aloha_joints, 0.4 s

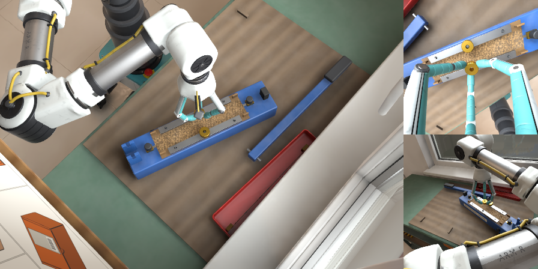R joints 96 60 -71 124 98 -105 -125, 521 -258 132, 0 0 -100, -99 -16 0, 20, tips 0 -16 198, 16 9 200, -13 8 199. Torso joints 241. Base. Camera 818 -594 1136, -24 27 -93, 82 57 -5
[1.679, 1.047, -1.243, 2.161, 1.718, -1.832, -2.176, 0.12, 0.000, -0.016, 0.198, 0.016, 0.009, 0.200, -0.013, 0.008, 0.199, 0.241, 0.000, 0.000, 0.000]

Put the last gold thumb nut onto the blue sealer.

[1.634, 1.082, -1.238, 2.241, 1.710, -1.800, -2.607, 0.03, 0.000, 0.002, 0.193, -0.009, -0.006, 0.188, 0.010, -0.004, 0.188, 0.241, 0.000, 0.000, 0.000]
